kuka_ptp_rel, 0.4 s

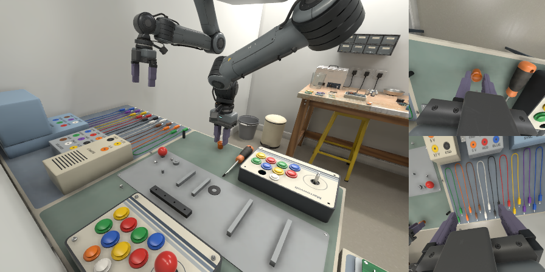R joints -31 -6 8 136 8 -95 -19, 275 -290 223, 17 0 -99, 0 -100 0, 94. L joints 49 15 -118 97 -54 -44 -12, 187 51 35, 0 0 -100, 0 100 0, 27. Torso joints 653. Base. Camera 750 375 400, -71 -51 -48, -60 80 4

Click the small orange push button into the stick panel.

R: PTP_REL {A1 0.01, A2 0.04, A3 -0.09, A4 -0.03, A5 -0.01, A6 0.03, A7 0.10}
L: PTP_REL {A1 0.67, A2 0.92, A3 0.27, A4 1.40, A5 -0.78, A6 -0.02, A7 0.49}
L: GRIP(0.4)
